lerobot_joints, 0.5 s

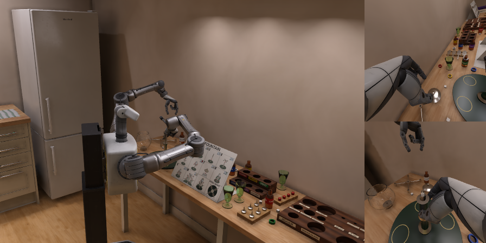R joints 99 7 -62 80 -103 55 -108, 417 378 986, -36 45 -82, 79 61 -2, 8, tips 16 32 134, 17 65 135, 7 49 67, -11 47 60. L joints -27 118 38 72 141 -75 -16, 524 602 1097, -8 -28 -96, -97 26 0, 29, tips 14 -20 134, 16 -82 136, 7 -47 80, -10 -43 71. Torso joints 552. Base. Camera -147 -1698 1782, 30 91 -30, 95 -30 3
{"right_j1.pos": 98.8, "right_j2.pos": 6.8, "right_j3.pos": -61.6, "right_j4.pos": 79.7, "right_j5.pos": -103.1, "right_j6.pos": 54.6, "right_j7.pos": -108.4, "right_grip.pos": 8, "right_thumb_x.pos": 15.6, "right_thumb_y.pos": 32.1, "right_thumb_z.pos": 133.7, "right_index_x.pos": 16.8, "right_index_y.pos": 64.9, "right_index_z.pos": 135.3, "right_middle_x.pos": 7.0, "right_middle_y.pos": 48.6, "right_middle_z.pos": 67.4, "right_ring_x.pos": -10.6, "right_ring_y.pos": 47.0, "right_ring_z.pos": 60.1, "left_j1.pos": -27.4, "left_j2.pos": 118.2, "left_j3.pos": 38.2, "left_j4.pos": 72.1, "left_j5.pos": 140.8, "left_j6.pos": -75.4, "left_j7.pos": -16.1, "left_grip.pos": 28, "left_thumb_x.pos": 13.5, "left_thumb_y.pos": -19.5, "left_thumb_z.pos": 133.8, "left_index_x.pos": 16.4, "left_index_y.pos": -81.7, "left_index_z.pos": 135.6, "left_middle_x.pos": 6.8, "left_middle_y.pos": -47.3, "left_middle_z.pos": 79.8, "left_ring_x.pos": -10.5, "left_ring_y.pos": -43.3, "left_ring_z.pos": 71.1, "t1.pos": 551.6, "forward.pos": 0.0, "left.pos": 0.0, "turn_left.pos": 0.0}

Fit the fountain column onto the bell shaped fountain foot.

{"right_j1.pos": 98.6, "right_j2.pos": 6.8, "right_j3.pos": -61.9, "right_j4.pos": 79.9, "right_j5.pos": -103.3, "right_j6.pos": 54.4, "right_j7.pos": -108.3, "right_grip.pos": 10, "right_thumb_x.pos": 15.6, "right_thumb_y.pos": 31.1, "right_thumb_z.pos": 133.5, "right_index_x.pos": 16.8, "right_index_y.pos": 66.5, "right_index_z.pos": 135.5, "right_middle_x.pos": 7.0, "right_middle_y.pos": 48.6, "right_middle_z.pos": 67.4, "right_ring_x.pos": -10.6, "right_ring_y.pos": 47.1, "right_ring_z.pos": 60.1, "left_j1.pos": -27.5, "left_j2.pos": 118.2, "left_j3.pos": 38.2, "left_j4.pos": 72.0, "left_j5.pos": 140.9, "left_j6.pos": -75.4, "left_j7.pos": -16.2, "left_grip.pos": 28, "left_thumb_x.pos": 14.0, "left_thumb_y.pos": -19.5, "left_thumb_z.pos": 133.8, "left_index_x.pos": 16.5, "left_index_y.pos": -82.2, "left_index_z.pos": 135.6, "left_middle_x.pos": 6.8, "left_middle_y.pos": -47.4, "left_middle_z.pos": 79.5, "left_ring_x.pos": -10.5, "left_ring_y.pos": -43.2, "left_ring_z.pos": 71.2, "t1.pos": 551.6, "forward.pos": -0.1, "left.pos": 0.2, "turn_left.pos": 0.0}
